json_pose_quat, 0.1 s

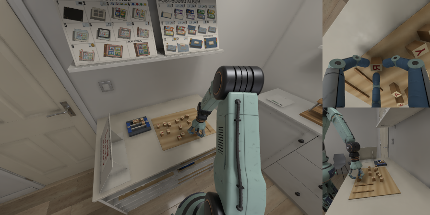R 399 -254 37, 0 0 -100, 95 31 0, 33, tips 0 -25 133, 21 12 132, -21 12 132. Base. Camera 47 177 722, 70 -29 -65, -39 -92 0
{"arm": {"position": [0.399, -0.254, 0.037], "rotation": [0.000, -0.588, -0.809, -0.002], "gripper": 0.033, "thumb": [0.000, -0.025, 0.133], "index": [0.021, 0.012, 0.132], "middle": [-0.021, 0.012, 0.132]}, "base": [0.000, 0.000, 0.000]}

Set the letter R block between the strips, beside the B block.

{"arm": {"position": [0.400, -0.254, 0.034], "middle": [-0.021, 0.013, 0.132]}}
